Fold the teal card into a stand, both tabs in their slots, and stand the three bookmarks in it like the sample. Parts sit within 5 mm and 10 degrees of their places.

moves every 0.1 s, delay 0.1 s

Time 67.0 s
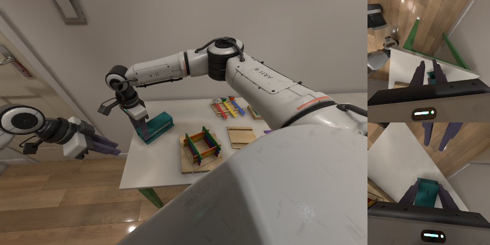C548 R455613337502600499422502563062e528532335 L436609313530592525435501576026e387551226 E465548

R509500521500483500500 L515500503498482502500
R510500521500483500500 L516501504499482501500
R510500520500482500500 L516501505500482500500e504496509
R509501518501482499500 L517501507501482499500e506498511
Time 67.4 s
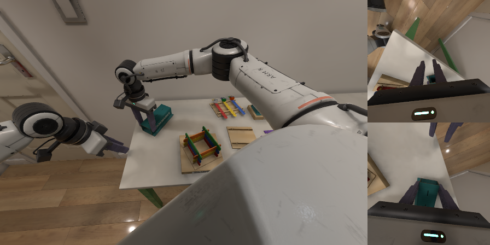C548 R459613346502600499408502540062e531532336 L443609315520593531417500555026e389550230 E465548

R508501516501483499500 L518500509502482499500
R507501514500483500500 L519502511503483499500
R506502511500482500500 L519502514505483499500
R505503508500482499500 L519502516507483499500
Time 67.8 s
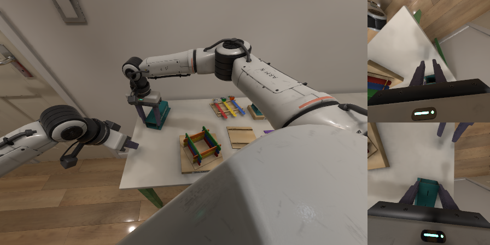C548 R463613353503600500401503513062e533533337 L451609320512591540405499531026e393551236 E465548

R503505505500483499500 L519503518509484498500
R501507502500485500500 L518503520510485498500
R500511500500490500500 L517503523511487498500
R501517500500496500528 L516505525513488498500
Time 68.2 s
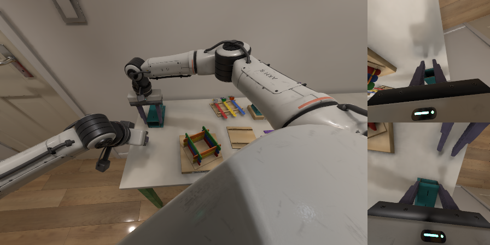C548 R463615354503600501400503492063e533534337 L459610329503584555400498508026e400557243 E465548

R501517500 L512507527515489499500
L509507525515492499500e514517505
L505504516509496500500
L501502505503499500500
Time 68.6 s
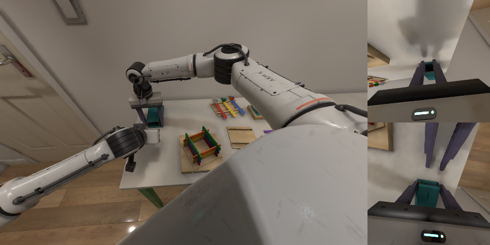C548 R464619354504600501400504491090e533536337 L463613339497572570400499496026e406564245 E465548

hold
hold
hold
hold
hold
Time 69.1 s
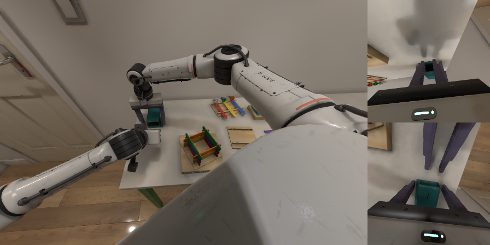C548 R463619354504600501400504491090e533536337 L463613338497572570400500496026e406564245 E465548

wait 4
R501479500500501500497 L502503512507497500500
R505459502500504500500e509475501 L504506521513495501500
R519460507500513500500e521475503 L505505515510497501500
R533471513500523500460e532485505 L503502506504499500500
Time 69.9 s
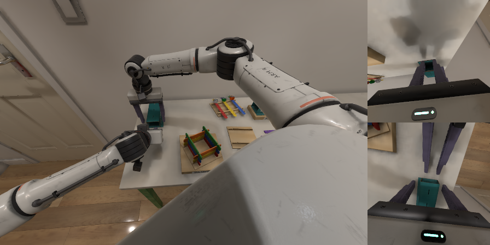C548 R465607355503600501400503497087e538528338 L465614344493563577400500492026e410569246 E465548

R541480516500530500460
R545485516500532500475
R546488515501533500500 L500500500
R547490515501534500500
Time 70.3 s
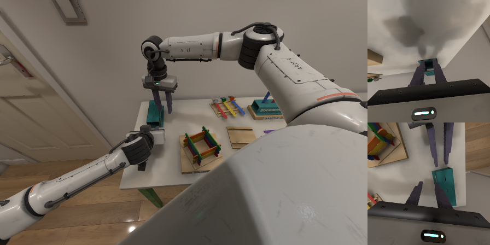C548 R484599362503600501409502541042e556525339 L465615345493562578400500491026e410569246 E465548

R548493515500535500500
R548495514500535501500
R548497514500535500500
R549498514500536500500e536499489
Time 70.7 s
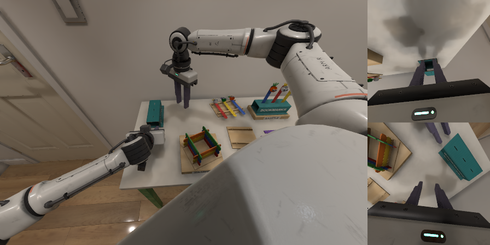C548 R505596368502600500443500582042e574525336 L465615345493562578400500491026e410569246 E465548

R549500513501536500500
R548501512501535500500
R548503513500536500500
R549504513500536500500
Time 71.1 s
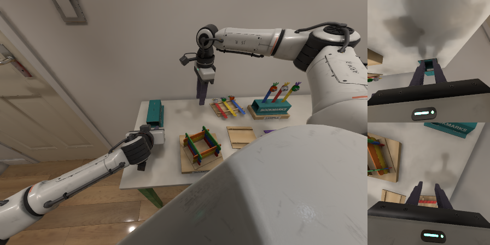C548 R527595374501600500495500600042e589527330 L465614345493562578400500491026e410569246 E465548

R549505513500535500500
R548506513501535500500
R547507513501536500500
R547507514500536501500
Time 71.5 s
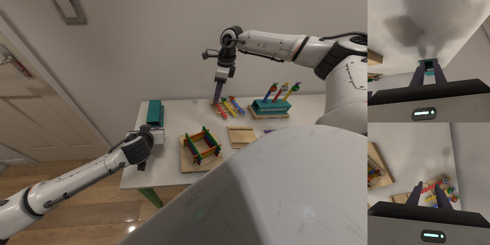C548 R549598380501600500548499587042e600530323 L465614345493562578400500491026e410569246 E465548

R548508514500535501500
R547510514500534500500
R545510515500532500500
R541509514500529500500
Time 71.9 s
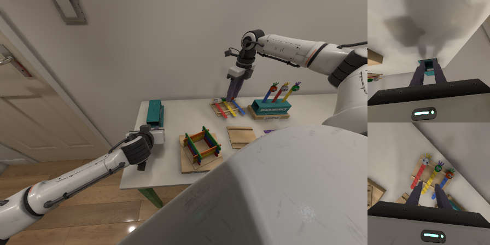C548 R569602386499600500587501550042e605532319 L465614345493562578400500491026e410569246 E465548

R526506509500519499500
R510502504501507499500
R502500502501501499500
hold
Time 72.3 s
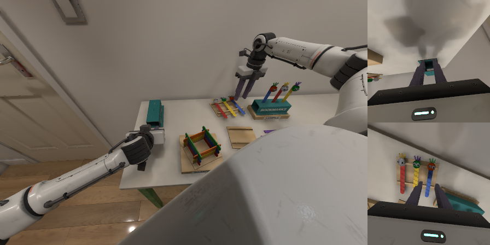C548 R579604389500600500596500528042e606533319 L465614345493562578400500491026e410569246 E465548

R500500500500500500500
hold
R500504500 L500501502
R500521500 L498504514
R500537499e496502503 L496508525501501500500
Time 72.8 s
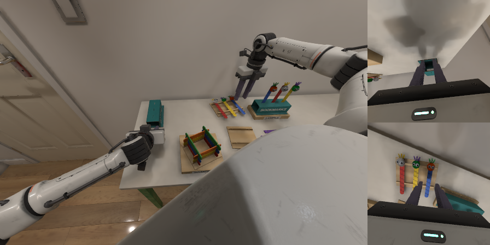C548 R579606390500600501596500528042e606534319 L465615346493562578400500491026e411569247 E465548

R500534500 L497508524
R500521500500500500460 L499507517
R500510499500500500460 L499508509
R500503500500500500460 L499511502
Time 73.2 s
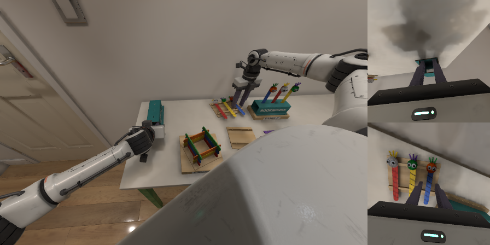C548 R579619389500600500596500528042e604535320 L464618356494561579400500492026e415570249 E465548

L499512498
R500500501500500500463
hold
hold
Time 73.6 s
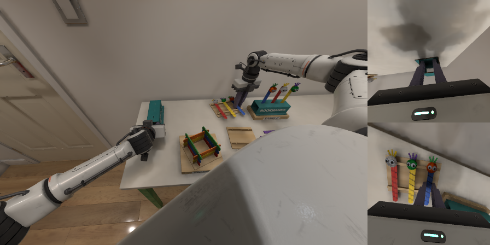C548 R579619389500600500596500528017e604535321 L464618356494559581400500492026e415571249 E465548

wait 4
R500501501
hold
hold
R488485499500497502500
R474471497500493504500
R461473494500489505500
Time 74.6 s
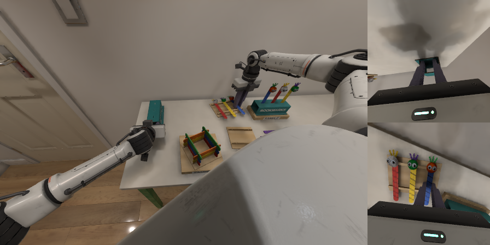C548 R576614389498600501595502531017e605534320 L464618356494559581400500492026e415571249 E465548

R452482492500486507500
R448487491500485508500
R448488491500485508500
R447489491501485508500e489494509 Le500501500
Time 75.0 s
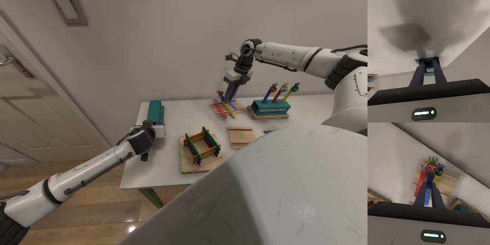C548 R555606385487599500586511550017e602533322 L464618356494559581400500492026e415571249 E465548

R447490491502485508500
R447490491502485508500
R447491490502486508500
R447492491503486508500
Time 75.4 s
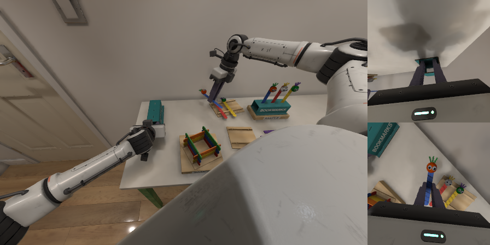C548 R531601381476597498570518569017e596531327 L464618356494559581400500492026e415570249 E465548

R447493490503485509500
R447494489504485509500e484496509
R447494489505486509500
R447494489505486509500
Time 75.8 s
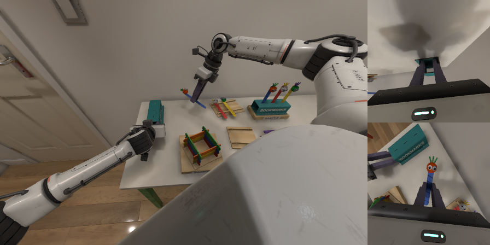C548 R508597376465594497550521584017e589529331 L464617356494559581400500492026e415570249 E465548

R448496488505486508500
R448496488506487508500
R448496487506487509500
R448497487507486509500
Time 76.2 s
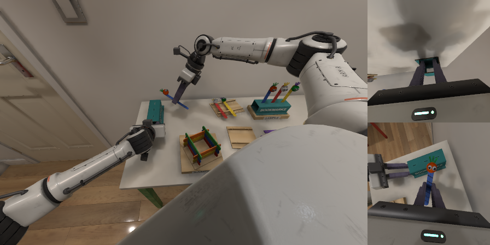C548 R484595370454589497528518594017e579530335 L464617356494559581400500492026e415570249 E465548

R448498487507487509500e475502508
R449498486507487509500e477501506
R450499485508488509500
R451500485508488509500
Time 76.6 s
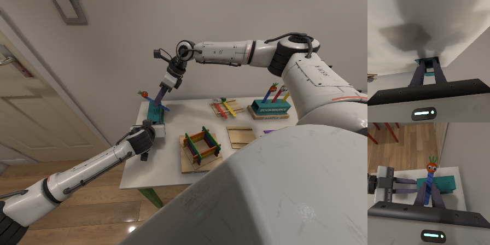C548 R461593363443582495506510599017e567531339 L464617356494559581400500492026e415570249 E465548

R455501485508489508500
R472505491505493506500
R490508497502497503500
R499507500
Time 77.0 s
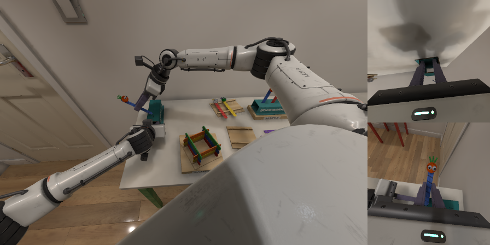C548 R446594358436577495492500600017e560535340 L464617356494559581400500492026e415570249 E465548

hold
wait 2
R500501501500500500500
R500502501
R502505501
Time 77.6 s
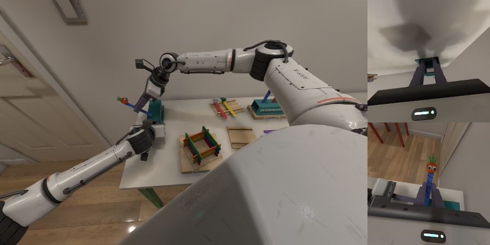C548 R446595358436576495492500600017e560535340 L464617356494559581400500492026e415570249 E465548

R505507501
R504507501
R501506501
R500504501
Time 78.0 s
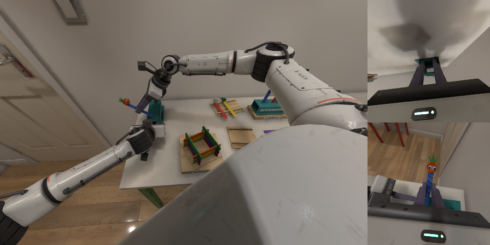C548 R447598358436576495492500600017e562536339 L464617356494559581400500492026e415570249 E465548

R500502501500500501500
R503499501499500507500
R506495501499500515500
R508493501498500518500
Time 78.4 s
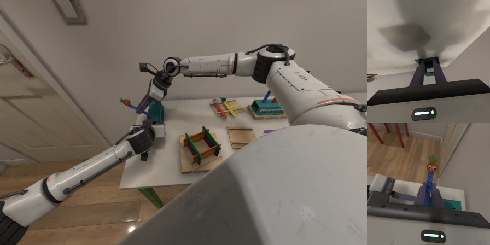C548 R448597358430571494492500600017e568540338 L464617356494559581400500492026e415570249 E465548

R509493501498500518500
R509494502498500517500
R509494502498500517500
R510495502499500518500
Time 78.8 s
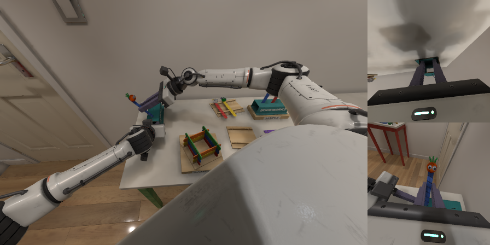C548 R452594358413548493492500600017e580551333 L464617356494559581400500492026e415570249 E465548

R511496502499500518500
R511497503498500518500
R511499503498500518500
R510501502499500519500
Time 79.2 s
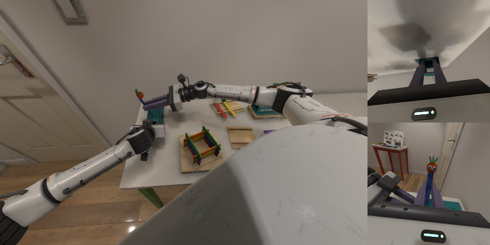C548 R456592358403522492492500600017e586565326 L464617356494559581400500493026e415570249 E465548

R510501502499500518500
R507501501499500511500
hold
hold
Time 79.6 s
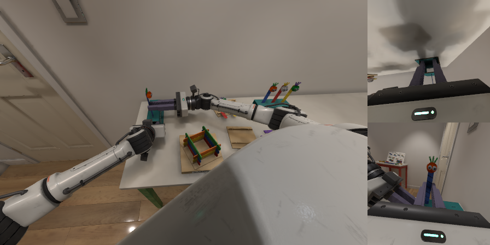C548 R460592359400501492492500600017e586575320 L464617356494559581400500492026e415570249 E465548

hold
hold
hold
R499502501
hold
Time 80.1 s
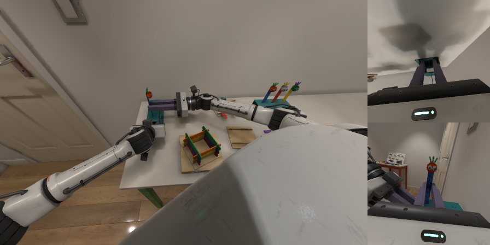C548 R460592359400502492492500600017e586575320 L464617356494559581400500492026e415570249 E465548

hold
hold
R500509500
R500518500
R500522501
